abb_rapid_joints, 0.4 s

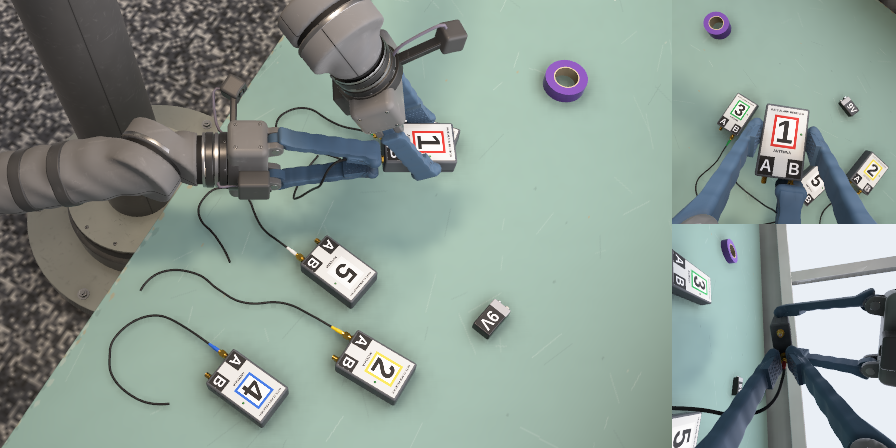R joints 26 24 -46 104 -149 21 -98, 603 52 167, 65 75 -8, 3 9 100, 7. L joints 93 17 -101 83 108 -112 -28, 632 110 174, 28 32 -91, 75 -66 0, 53. Camera 952 -343 1081, -31 31 -90, 69 72 1
T_ROB_R: MoveAbsJ [26.1,24.4,-46.2,103.5,-148.6,20.7,-97.7], vmax, fine, tool0;
T_ROB_R: g_MoveTo 6.7;
T_ROB_L: MoveAbsJ [93.3,16.9,-100.7,83.5,108.0,-111.7,-27.5], vmax, fine, tool0;
T_ROB_L: g_MoveTo 53.4;

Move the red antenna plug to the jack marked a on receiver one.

T_ROB_R: MoveAbsJ [28.5,26.7,-49.9,103.5,-154.3,18.0,-143.4], vmax, fine, tool0;
T_ROB_R: g_MoveTo 0.0;
T_ROB_L: MoveAbsJ [93.3,16.9,-100.7,83.4,108.0,-111.7,-27.6], vmax, fine, tool0;
T_ROB_L: g_MoveTo 43.8;
